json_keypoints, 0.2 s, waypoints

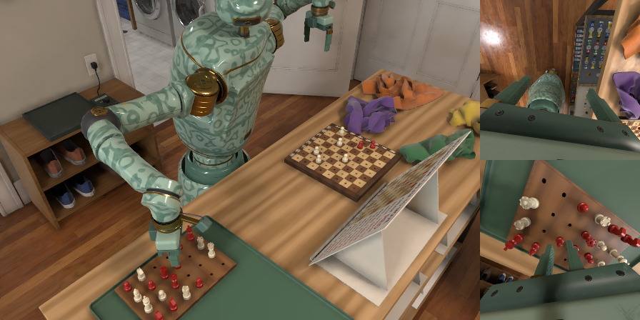R 303 -645 838, 0 0 -100, 50 -87 0, 24. L 263 428 947, 1 0 -100, 89 -47 1, 110. Base. Camera 742 -1084 1630, -38 67 -64, 88 47 -3
{"right": {"points": [303.2, -645.0, 957.9, 291.6, -625.6, 837.9, 313.9, -664.0, 837.8]}, "left": {"points": [262.1, 428.2, 1066.7, 320.3, 397.7, 947.1, 205.2, 458.1, 946.3]}, "base": [0.0, 0.0, 0.000]}

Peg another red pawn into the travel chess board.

{"right": {"points": [303.3, -644.7, 937.7, 291.8, -625.3, 817.8, 314.0, -663.7, 817.6]}, "left": {"points": [262.3, 428.6, 1066.4, 320.5, 398.1, 946.7, 205.4, 458.6, 946.0]}}
